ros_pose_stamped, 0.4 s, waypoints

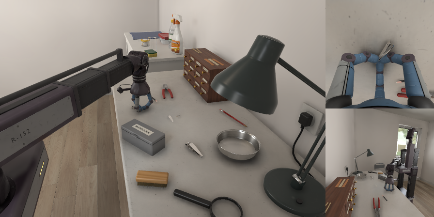R 489 557 -1, 1 0 -100, 47 88 0, 1, tips 0 -11 132, 6 4 132, -6 3 132. Camera 360 -426 541, 20 86 -48, 97 -23 -1
pose: {position: {x: 0.4894, y: 0.5567, z: -0.0014}, orientation: {x: 0.244, y: 0.970, z: 0.002, w: 0.003}}
gripper: {position: 0.0008}
thumb: {thumb_x: 0.0000, thumb_y: -0.0113, thumb_z: 0.1317}
index: {index_x: 0.0063, index_y: 0.0039, index_z: 0.1315}
middle: {middle_x: -0.0055, middle_y: 0.0034, middle_z: 0.1319}

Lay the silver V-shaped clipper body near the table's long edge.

pose: {position: {x: 0.4895, y: 0.5568, z: -0.0014}, orientation: {x: 0.244, y: 0.970, z: 0.002, w: 0.003}}
gripper: {position: 0.0165}
thumb: {thumb_x: 0.0000, thumb_y: -0.0194, thumb_z: 0.1332}
index: {index_x: 0.0159, index_y: 0.0094, index_z: 0.1319}
middle: {middle_x: -0.0156, middle_y: 0.0089, middle_z: 0.1323}
